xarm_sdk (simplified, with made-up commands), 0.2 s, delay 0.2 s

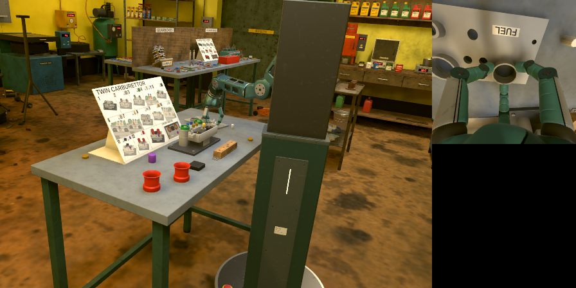R 339 421 25, 0 0 -100, -76 -65 0, 41, tips 0 -28 152, 26 15 152, -24 14 152. Base. Camera -1334 48 545, 92 18 -35, 22 -97 7
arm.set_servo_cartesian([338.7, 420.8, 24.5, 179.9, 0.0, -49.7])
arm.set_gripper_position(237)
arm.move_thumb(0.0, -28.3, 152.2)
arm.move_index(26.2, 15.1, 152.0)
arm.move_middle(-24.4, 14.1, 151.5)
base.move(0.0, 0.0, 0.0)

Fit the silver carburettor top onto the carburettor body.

arm.set_servo_cartesian([342.0, 424.2, 52.5, 180.2, 0.0, -51.7])
arm.set_gripper_position(151)
arm.move_thumb(0.0, 9.7, 129.9)
arm.move_index(-17.3, -10.6, 118.4)
arm.move_middle(17.0, -9.2, 121.1)
